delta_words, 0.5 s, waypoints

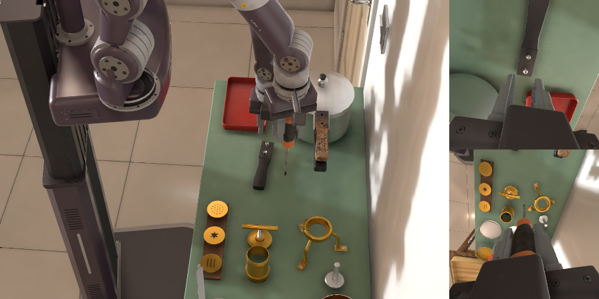R 106 1156 1031, 0 100 0, 96 0 29, 30. L 83 1442 1300, 0 100 0, -98 0 20, 27. Base. Camera 1534, -2 76 65, 100 2 0

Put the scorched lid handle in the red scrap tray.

R right 0 tipaway 0 close 9 L right 57 up 100 near 20 ccw 3 open 15 B500500500
